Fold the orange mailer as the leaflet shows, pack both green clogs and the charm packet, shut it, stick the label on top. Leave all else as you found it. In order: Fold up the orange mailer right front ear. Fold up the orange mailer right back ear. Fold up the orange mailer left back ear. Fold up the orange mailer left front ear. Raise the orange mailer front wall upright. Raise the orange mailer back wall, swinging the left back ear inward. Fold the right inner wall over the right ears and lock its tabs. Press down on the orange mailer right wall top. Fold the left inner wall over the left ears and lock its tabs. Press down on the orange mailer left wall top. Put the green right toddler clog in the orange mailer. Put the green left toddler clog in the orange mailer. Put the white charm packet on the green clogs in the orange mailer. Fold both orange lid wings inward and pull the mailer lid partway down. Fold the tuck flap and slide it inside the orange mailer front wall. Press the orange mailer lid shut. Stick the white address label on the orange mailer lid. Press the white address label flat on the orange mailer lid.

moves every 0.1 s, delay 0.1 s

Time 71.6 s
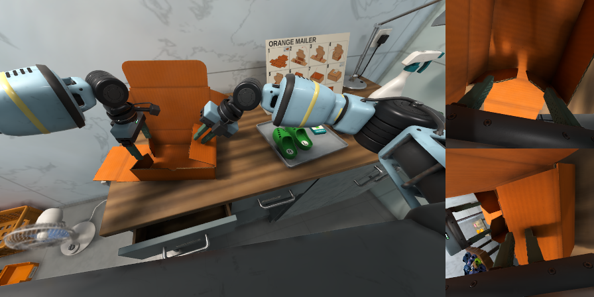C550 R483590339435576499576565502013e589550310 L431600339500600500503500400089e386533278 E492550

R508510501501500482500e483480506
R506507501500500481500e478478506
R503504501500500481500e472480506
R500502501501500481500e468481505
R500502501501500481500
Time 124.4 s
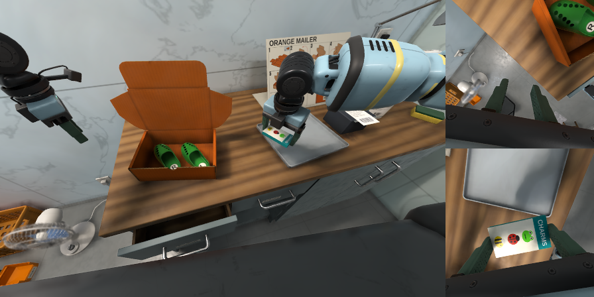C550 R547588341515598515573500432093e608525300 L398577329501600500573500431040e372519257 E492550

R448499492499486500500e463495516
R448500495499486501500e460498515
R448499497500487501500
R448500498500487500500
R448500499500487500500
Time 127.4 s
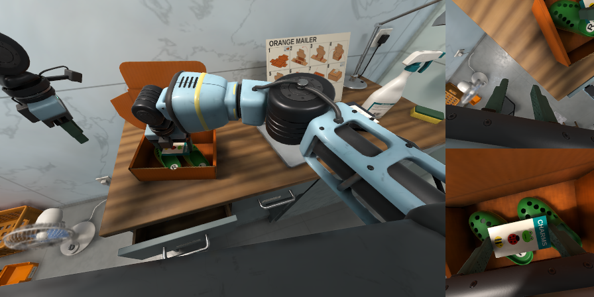C550 R461603341499598521600500502094e534538308 L398577329501600500573500431040e372519257 E492550

hold
hold
R500489500
R501475500
R504462498e505477501
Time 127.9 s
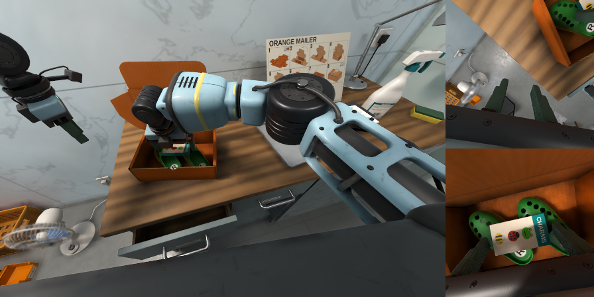C550 R461601341500598521600500502110e534537308 L398577329501600500573500431040e372519257 E492550

R508455496e509472501
R511463495e512478502
R512478495e513484502
R508492497e508494502
hold
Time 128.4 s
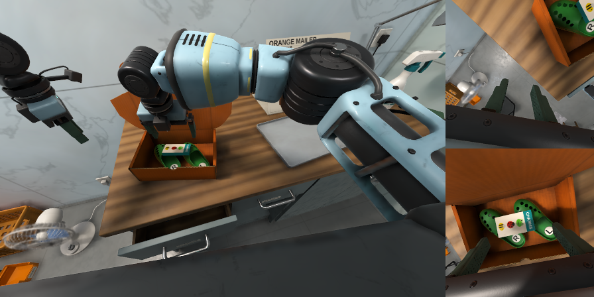C550 R465583339499598521600500502110e540526309 L398577329501600500573500431040e372519257 E492550

hold
R500499500
hold
hold
R499494500e499506500 L500494500e498508500
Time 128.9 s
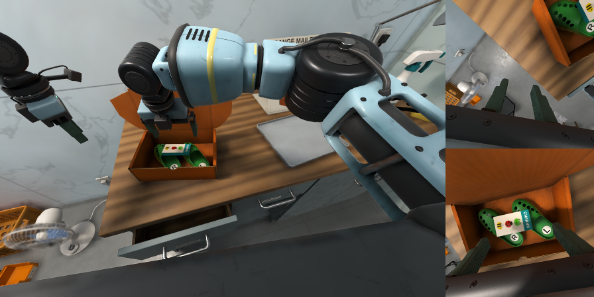C550 R466582338499598521600500502110e541525309 L398577329501600500573500431040e372519257 E492550

R499484500501500500500e499510499 L500484500501501500500e496513500
R500475501502500500500e498505495 L499476500502500500500e498508500
R500472500e496500492 L499472499e502502500
R500470500501501500500e494498489 L500470500501500500500e505500502
R500475499e493498487 L501475500e507498502
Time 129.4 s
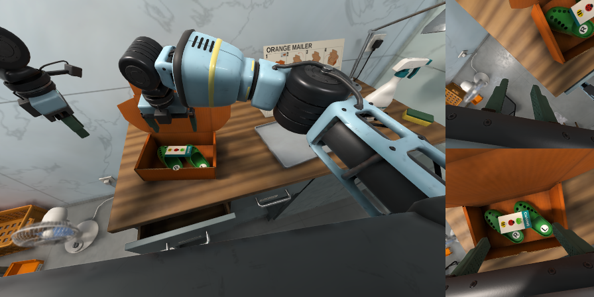C550 R465580344499597522600500502110e539536312 L397575334501600502573501431040e371531262 E492550

R500480500e493495485 L500480500e509495501
R500488500e491498482 L500487500499500500500e511498501
R499496500499500500500e489501479 L500496500498500500500e514502501
R500505501498500500500e491509485 L500506501498500500500e511510503
R500507501e495510495 L500508501e505510503
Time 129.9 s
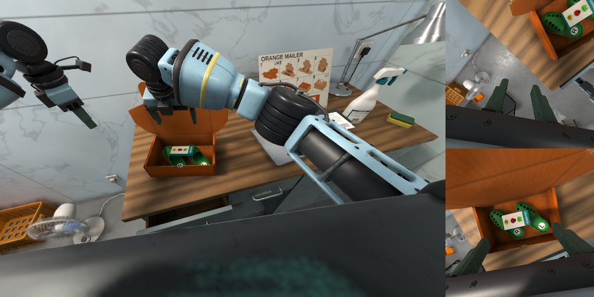C550 R464583356500598522600500501110e533548315 L396578346500600501572501431040e375544275 E492550

hold
L500494501501500500500
R500496499
B501500499
B508504496
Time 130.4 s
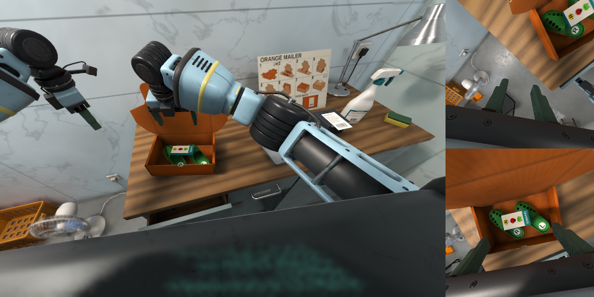C550 R464586357500598521600500501110e532551315 L396581348501600500572500431040e376547276 E492550

B518509492
B523511490
B517508492
hold
hold
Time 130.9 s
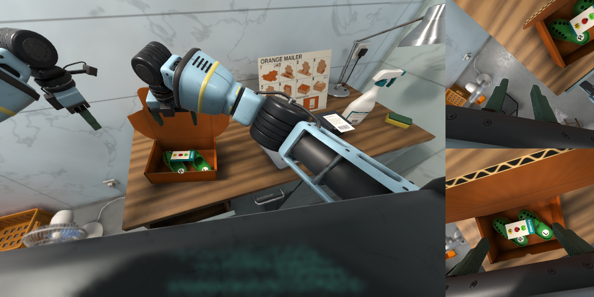C550 R464587356500598520600500501110e533551313 L396582347501600500572499431040e377547275 E492550

hold
hold
hold
hold
hold
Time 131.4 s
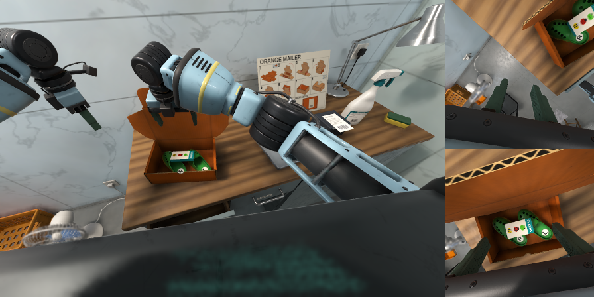C550 R464586357500598521600500501110e532551314 L396581347501600500572500431040e376547276 E492550

hold
hold
hold
R506498501501496501460 L505497502501504498495
R514496500502491503460 L511493503502508496500
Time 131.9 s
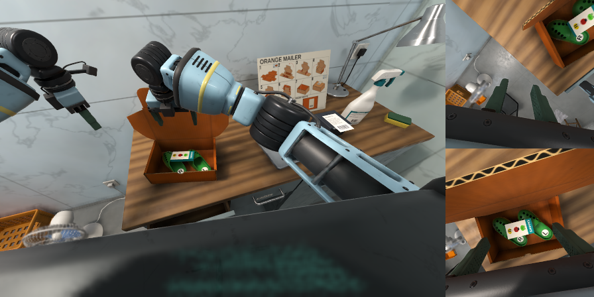C550 R464586357500598521600500501110e532551314 L396581347501600500572500431040e376547276 E492550

R521494500503486504460 L516490504502511494500
R523494501503484504460 L517491506503513492500
R524494501503483505460 L513494508503514492500
R523495501504482505469 L509498509503514492500
R523495501504483504500 L508500511503514492500
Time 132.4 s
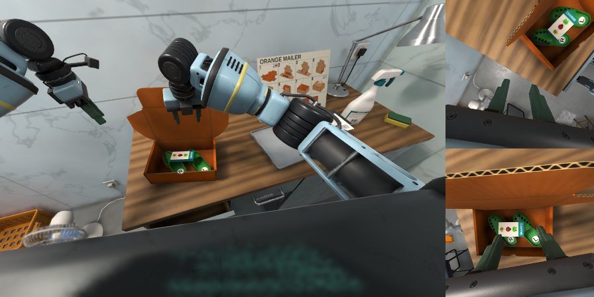C550 R474583357487596525596506527051e550556319 L403577350513599503556495417035e377547278 E492550

R522495501503483504500 L507501513503514492500
R522496501503483505500 L506501515503515492500
R522497501504483505500 L505502516503515492500
R521498501504483504500 L504504518503514492500
R521497501503483504500 L503505519503514492500
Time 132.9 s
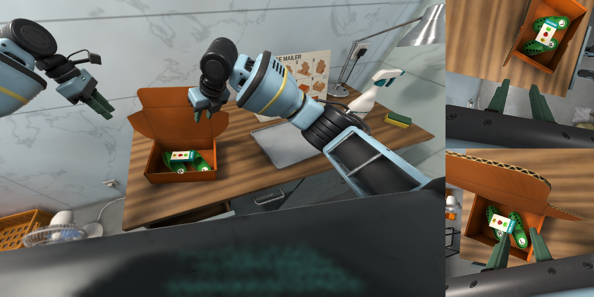C550 R487581357470592525581511558035e570561319 L407578358529596502529493405035e383548283 E492550

R521498500503482505500 L503506519503513493500
R520498501503482505500 L502508518503511494500
R520499502503483504500 L501507514502508496500
R519499503503483504500e524502493 L501505510502506497500
R517501506503483505500
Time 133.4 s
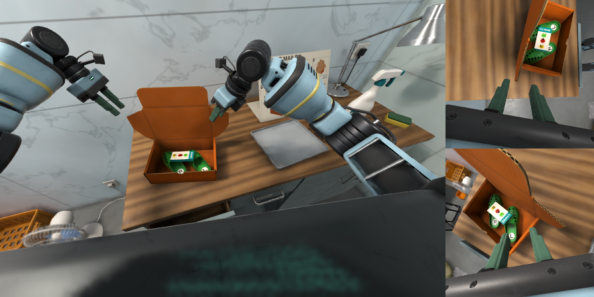C550 R498580357455587518556512582035e585565316 L408581367541591499507495400035e396545293 E492550

R517501511504483505500
R516502515504482505500
R515503518504482505500
R514504519504483504500
R513503520504483504500
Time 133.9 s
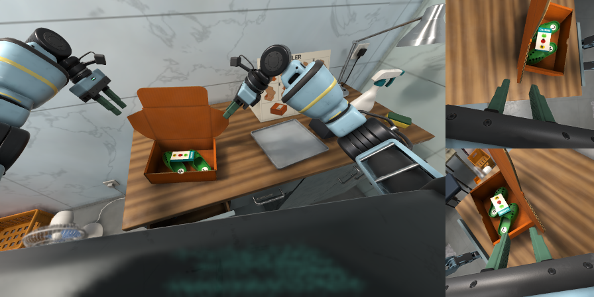C550 R507581364442581507524510596035e592566313 L408582369543590499504496400035e398544295 E492550

R511503520503484504500
R510503518503486504500
R507503513503489503500
R504503509502493502500
R502501505501497501500
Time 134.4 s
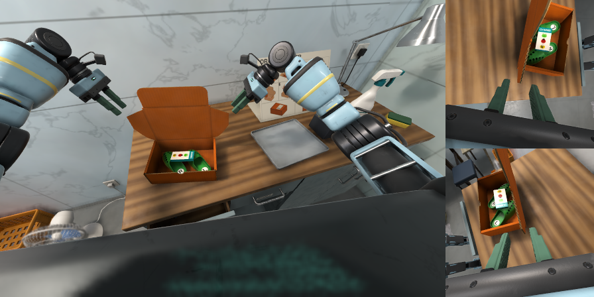C550 R514582373436577494496505600035e588565315 L408582369543591499504496400035e398544294 E492550

hold
hold
hold
R494508499500501499500 L503509500499499500500
R487515497499502499490 L507517500499499500490
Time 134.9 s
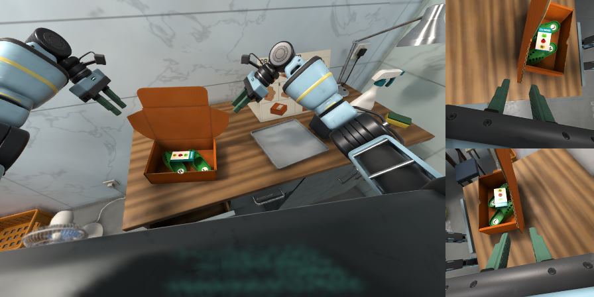C550 R514583375436576493494503600035e587565316 L408582369543590499504496400035e398544295 E492550

R484520497 L509522500
R484519498 L509521500500499500500
R486515498 L509519499
R491511499 L507513499
R496506499 L503507500
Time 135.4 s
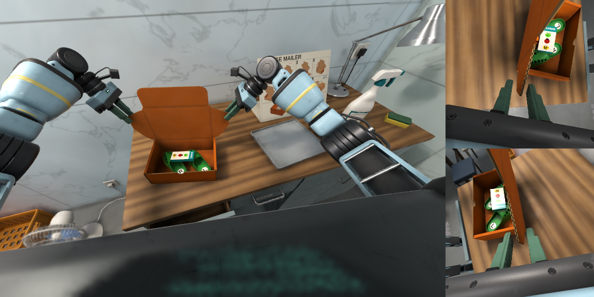C550 R506592374436577493495504600025e583569315 L413593368542591498506495400025e397552293 E492550

hold
hold
R500500500500500500475 L500500499500500500475
hold
hold
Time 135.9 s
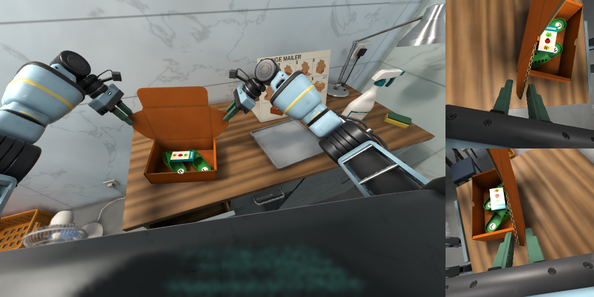C550 R505593373436577494495504600014e582570315 L413594368542591498506495400019e396553293 E492550

hold
hold
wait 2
R500500498500504500500 L500499499500496500500
R500500496500508500500 L500499497500492500500
R500499493500513500500 L501499493500488501500e479506484
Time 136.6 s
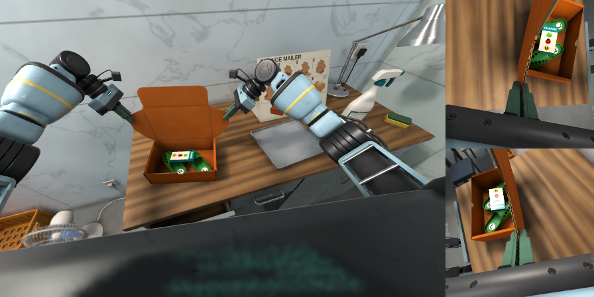C550 R505593373436577495498504600003e583570314 L413594368542591499508495400002e395554292 E492550

R499499491500516500500 L501499491500484501500e475506480
R499499491500518499500 L502499491500482501500
R498500491500518499500 L503500492499481501500
R498500491500518499500e513502495 L503499492499481501500
R497500492500518499500 L504499491500482501500
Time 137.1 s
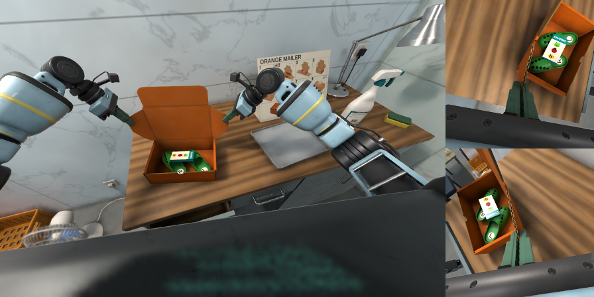C550 R505593369439578515527504596003e591575310 L414594364539591512537496407002e384558282 E492550

R496499492500518499500 L505499491500482500500
R496500492500518499500 L505499492500482500500
R495500492500518499500 L506500493500482500500
R494501492500518499500 L506500494500482500500
R494501493500518499500 L506500494500482500500
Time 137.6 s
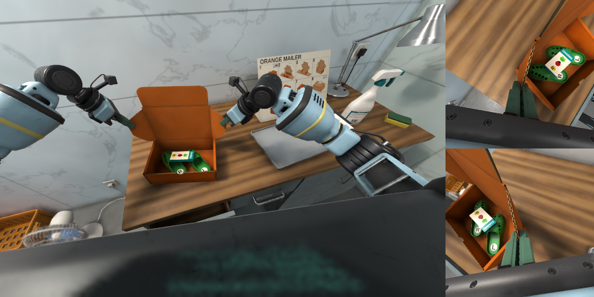C550 R503593364448578535559503581003e594576309 L417594359532591525567498426002e376560274 E492550

R494500493500518499500 L507499494500482500500
R493501494500518499500 L507500494500482500500
R492501494500518499500 L508500495500482500500e498498497
R492501494501518500500 L508501495501482500500
R492501494502517500500 L508500495502483500500
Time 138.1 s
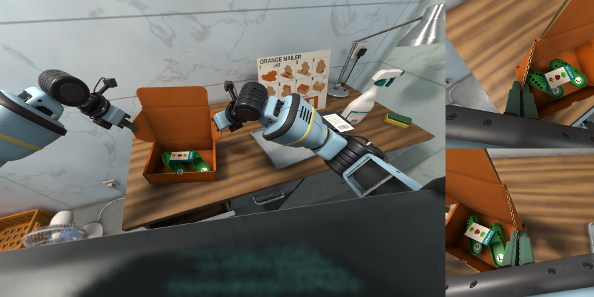C550 R499593361465578551583501555003e586578310 L421594356520592535588499453002e374560271 E492550

R492503493503517500500 L509502493502483499500
R492502493504517500500 L509502493504483499500
R492503492505517501500 L509503493505483499500
R492504492507516501500 L509504493506484499500
R493505491509515502500 L508505492508485498500
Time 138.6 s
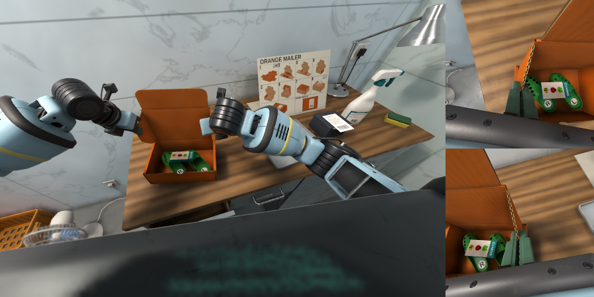C550 R495594357484574565597499524003e574582311 L425595353506589546599502485002e374562270 E492550

R493507490511514502500e483508497 L507506491510486498500
R494509489513511503500 L506508489512489498500
R496510488515507503500 L504510488514492498500
R499512487517503502500 L503512488516496499500e491511479
R501514487518501502500 L501513488517499500500
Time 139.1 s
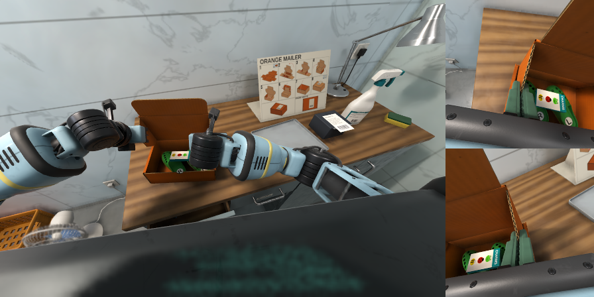C550 R491598351499557582600501501003e566587309 L429599347495576565600499509002e372569265 E492550

R501516488518499501500 L500515489517501501500
R502517489518498500500 L499516490517501501500
R502517491518498500500e507509494 L499515491517501502500
R502517492517498500500e505507495 L498515492517502503500
R502514494514498499500 L498513494514502502500
